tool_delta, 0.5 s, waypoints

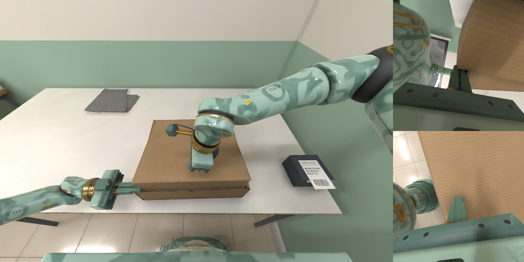R -13 386 194, -25 97 0, -2 -1 100, 0. L -189 441 141, 100 -1 3, -3 2 100, 2. Base. Head 0 49. Camera 566, 0 75 66, 100 0 0

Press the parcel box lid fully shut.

R500499505500500500501 L501500500500500501498 B500500500
